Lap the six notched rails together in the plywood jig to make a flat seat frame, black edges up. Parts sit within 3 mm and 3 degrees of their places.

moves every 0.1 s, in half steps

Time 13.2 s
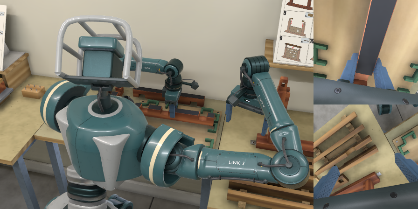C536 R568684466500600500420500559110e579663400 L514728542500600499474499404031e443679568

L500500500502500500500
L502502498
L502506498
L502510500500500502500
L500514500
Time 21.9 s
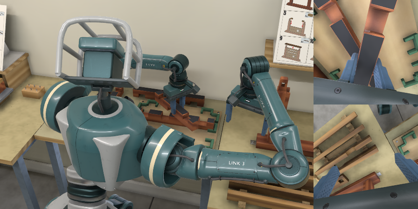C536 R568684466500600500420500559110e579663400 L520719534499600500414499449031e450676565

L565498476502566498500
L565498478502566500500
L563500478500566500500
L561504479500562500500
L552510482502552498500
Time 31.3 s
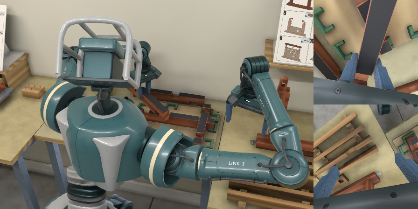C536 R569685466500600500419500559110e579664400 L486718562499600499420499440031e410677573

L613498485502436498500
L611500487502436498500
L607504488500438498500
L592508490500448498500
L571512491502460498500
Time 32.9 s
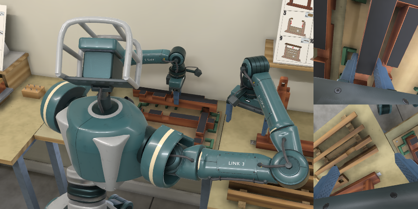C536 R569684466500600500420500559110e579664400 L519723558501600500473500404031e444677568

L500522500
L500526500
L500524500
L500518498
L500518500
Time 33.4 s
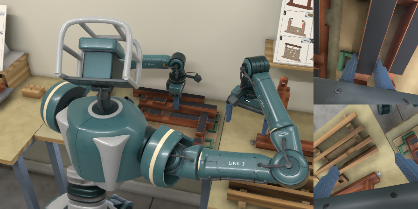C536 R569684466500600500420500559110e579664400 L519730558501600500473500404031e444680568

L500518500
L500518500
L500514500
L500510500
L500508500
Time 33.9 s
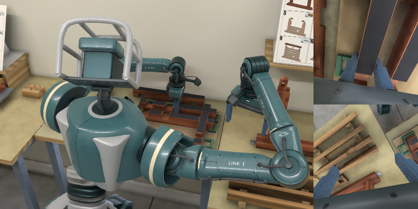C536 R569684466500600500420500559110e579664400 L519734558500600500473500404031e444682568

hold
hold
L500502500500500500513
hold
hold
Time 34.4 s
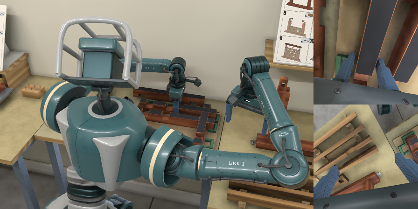C536 R569685466500600500420500559110e579664400 L519735558500600500473500404044e444682568

hold
hold
L500494500
L500484500
L500466500
L498456500
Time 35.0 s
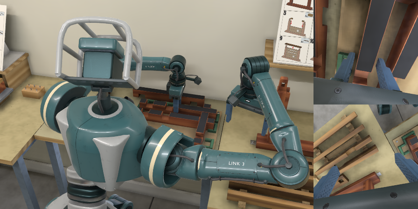C536 R569684466500600500420500559110e579664400 L519732558500600500473500404044e444681568

L492458501500496500500
L482468503498490500500
L463482508498482500500
L442492515500472500500
L420498518500460500500
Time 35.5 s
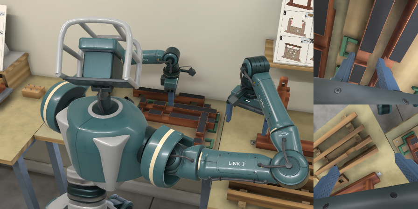C536 R569685466500600500420500559110e579664400 L511724560500600500487500401044e436678570

L404502521500452500500
L392502524500448500500
L388500525498444500500
L387500525498442500500
L385502526498444502500
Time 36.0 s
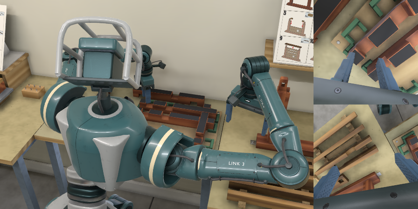C536 R569684466500600500420500559110e579664400 L483724566501600500535500406044e407679572

L385502526498444502500e383494477
L385502526498442502500
L387500525500442502500
L387502525500444502500
L390504525500446500500
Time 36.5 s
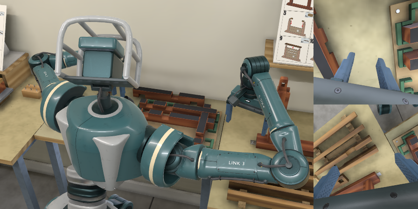C536 R569685466500600500420500559110e579663400 L452724572500600501578500438044e377679562

L396508524498450500500
L414510519498458502500
L432512516500466502500
L453510511500476502500
L471506506500486500500
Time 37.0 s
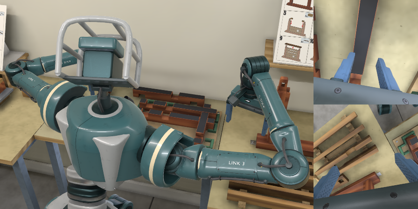C536 R568684466500600500420500559110e579663400 L430727577500600500595500470044e360679549

L488504504500494500500
hold
hold
hold
L498508500500500502500
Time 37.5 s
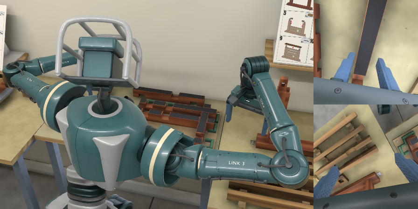C536 R569684466500600500420500559110e579663400 L428727577500600500596500473044e359679548

L496518501
L496528501
L496534499
L498532498
L498526500
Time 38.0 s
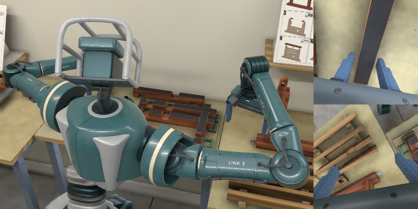C536 R568684466500600500420500559110e579663400 L428734577499600500596501473044e358680547

L500518500500498500500
L500510500
hold
hold
L500500500500500500472
hold
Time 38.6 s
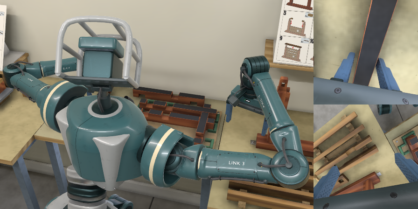C536 R569684466500600500420500559110e579663400 L428737577499600500596501473044e358680547

hold
hold
hold
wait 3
L500492500
L500482500
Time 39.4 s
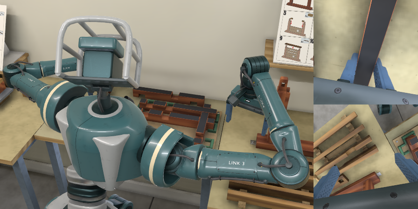C536 R569684466500600500420500559110e579663400 L428737577499600500596501473031e358680547

L500462500
L500448500
L506436497
L511434494
L526446486
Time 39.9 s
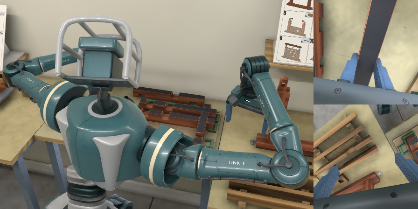C536 R568684466500600500420500559110e579663400 L429723577499600500596501474031e360679548

L542466473
L561482460e542492536
L576492452e555492544
L589498444e573490552
L594500439
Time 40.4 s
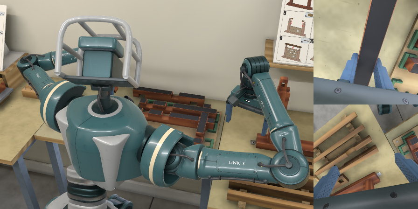C536 R568685466500600500420500559110e579663400 L446718566499600500596501474031e373677560

L598498437
L598500437
L596502439
L589506444
L574510452e591490514
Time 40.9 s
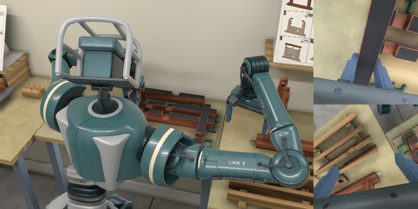C536 R569684466500600500420500559110e579663400 L472719550499600500596501473031e401676571

L559510463e574492507
L541508476
L522506485
L509502493
hold
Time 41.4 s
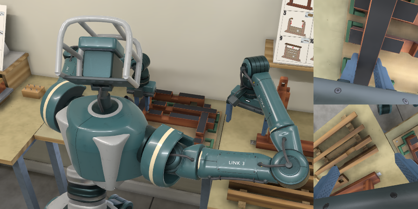C536 R569684466500600500419500559110e579663400 L482721543499600500596501474031e413676573

hold
hold
L500502500
L502504498
L502510498
L500516498
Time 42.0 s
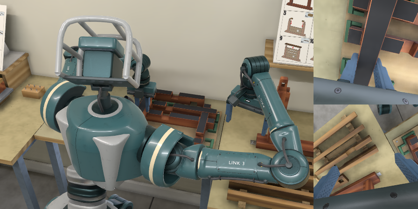C536 R569684466500600500420500559110e579663400 L483722543499600500596501473031e414676573

L500522500
L500524500
L500524500
L498520500
L500520500
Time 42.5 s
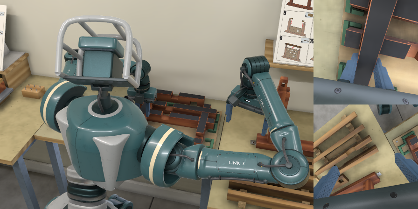C536 R569684466500600500420500559110e579663400 L482729543499600500596501473031e413679573

L500518500
L500518500
L500514500
L498512500
L500508498
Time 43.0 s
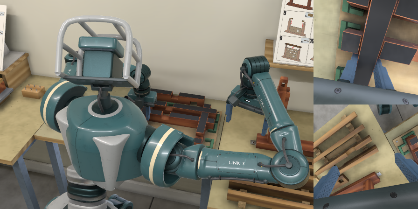C536 R569685466500600500420500559110e579663400 L483734543500600500596500474031e413682573

L500504500
hold
hold
L500498500
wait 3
L500500500500500500514
hold
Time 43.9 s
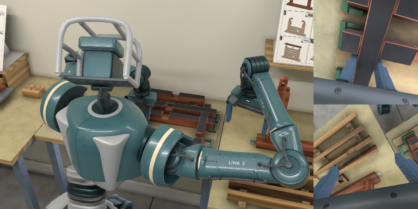C536 R569684466500600500420500559110e579663400 L483734543499600500596501474038e413682573

hold
hold
L500498500
L500492500
L500480500500500500504
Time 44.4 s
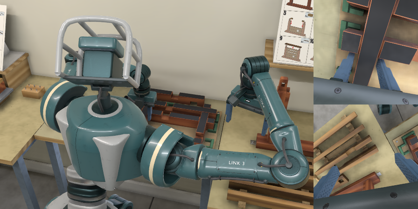C536 R569684466500600500420500559110e579663400 L483733543499600500596501474045e413682573

L500464500
L503456504500496500500
L508462513500486500500
L516476524500474500500
L524490541500458500500
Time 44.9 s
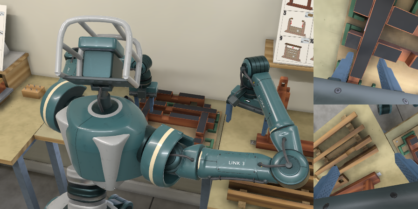C536 R568684466500600500420500559110e579663400 L484724546500600500599500484049e414678573

L535496555500442500500
L545500570500428500500
L553500581500418500500
L555500585500412500500
L553502585502410500500
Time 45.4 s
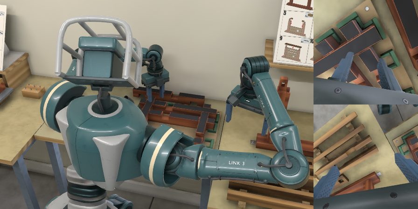C536 R569684466500600500420500559110e579663400 L498724567499600499582501557049e421677573

L553504585502412500500
L550506577502420500500
L542510564502434500500
L532514550502448498500
L521512533502466498500
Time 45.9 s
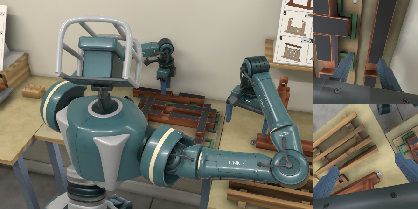C536 R569684466500600500420500559110e579663400 L508726584500600499533501594049e433678571

L511506519502482500500
L505502509502492500500
hold
L500500500
hold
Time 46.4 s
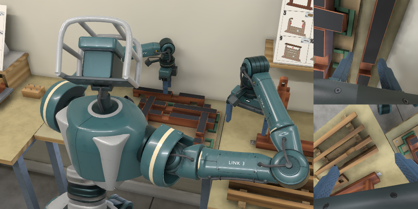C536 R569684466500600500420500559110e579663400 L509727586500600500527500596049e435678571

L500504500
L503512504
L505522505
L505532505
L502538502
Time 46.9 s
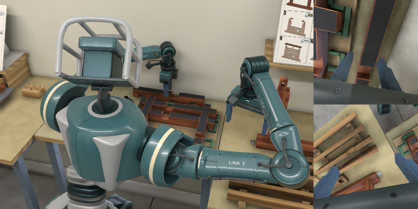C536 R569684466500600500420500559110e579663400 L510731587500600500528500596049e436680570

L500534502
L500528500
L500516500
L500508500
hold
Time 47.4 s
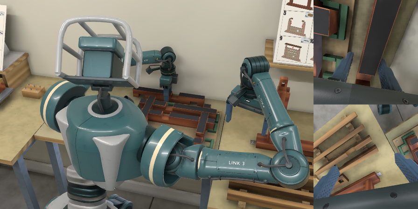C536 R569684466500600500420500559110e579663400 L510737587500600500528500596049e436683570

hold
L500500500500502500468
hold
hold
hold
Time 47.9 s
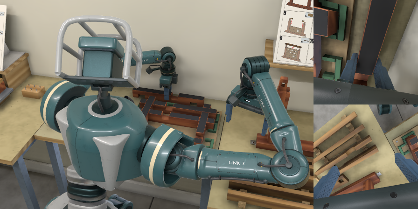C536 R569684466500600500420500559110e579663400 L510737587500600500528500596031e436683570

hold
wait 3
L500490500
L500478500
L500454500e498472502
L500438500
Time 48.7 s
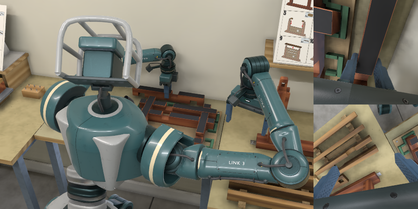C536 R569684466500600500420500559110e579663400 L510733587500600500529500596031e436680570

L499428496500504500500
L500434490500510500500
L498450476500522500500
L495470464500534500500
L493484453500546500500
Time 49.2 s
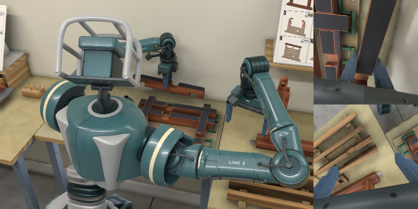C536 R569685466500600500420500559110e579663400 L509719582500600500544500590031e435674570

L493494442500556500500
L494498436500564500500
L492500436500566500500
L492500436498566500500
L495498438498564500500
